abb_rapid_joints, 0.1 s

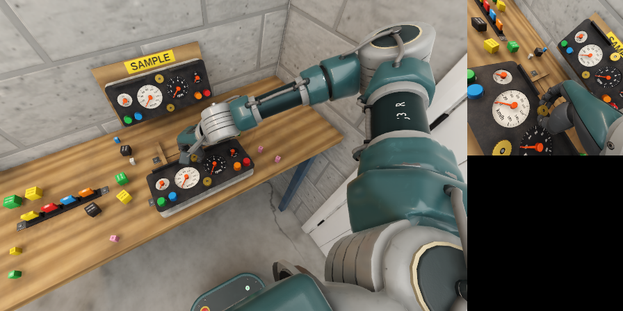R joints 96 49 -119 120 46 -44 63, 491 -79 65, -1 -1 -100, 87 49 -1, 17, tips 14 31 124, 24 63 125, 6 64 125, -10 43 56, -22 42 51. Torso joints 725. Base. Camera 118 -36 586, 52 -24 -82, -43 -90 0
MoveAbsJ [96.1,49.0,-119.1,119.8,45.8,-44.1,62.6], vmax, fine, tool0;
g_MoveTo 17.4;
Set_thumb [13.9,31.1,123.9];
Set_index [23.8,63.1,125.3];
Set_middle [6.1,64.0,124.6];
Set_ring [-10.0,42.9,55.9];
Set_little [-21.9,41.6,50.7];
Set_torso [725.4];
Set_base [0.0,0.0,0.0];

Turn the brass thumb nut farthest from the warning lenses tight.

MoveAbsJ [91.0,44.2,-113.3,122.4,38.6,-66.8,90.7], vmax, fine, tool0;
g_MoveTo 2.9;
Set_thumb [17.1,42.6,120.8];
Set_index [22.7,57.2,123.6];
Set_middle [5.9,59.8,123.3];
Set_ring [-10.3,42.4,56.2];
Set_little [-21.3,41.2,51.0];
Set_torso [724.3];
